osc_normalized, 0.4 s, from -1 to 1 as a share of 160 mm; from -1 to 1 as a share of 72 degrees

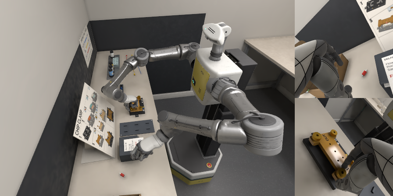R 586 -6 53, 0 1 -100, -90 -44 0, 17, tips 15 27 134, 16 73 135, 7 48 80, -11 43 71. L 565 421 142, 32 11 -94, -89 -32 -34, 34, tips 14 -16 125, 16 -86 127, 7 -47 80, -11 -43 71. Base. Camera 571 818 891, -9 -73 -67, -99 14 -2

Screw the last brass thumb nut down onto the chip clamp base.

[0.002, -0.004, 0.007, 0.002, 0.001, 0.104, 0.67, 0.000, 0.000, 0.000, 0.000, 0.000, 0.000, 0.000, 0.000, 0.000, 0.000, 0.000, 0.000, -0.001, -0.002, 0.002, 0.000, 0.000, 0.000, 0.34, 0.000, 0.000, 0.000, 0.000, 0.000, 0.000, 0.000, 0.000, 0.000, 0.000, 0.000, 0.000, 0.000, 0.000, 0.000]
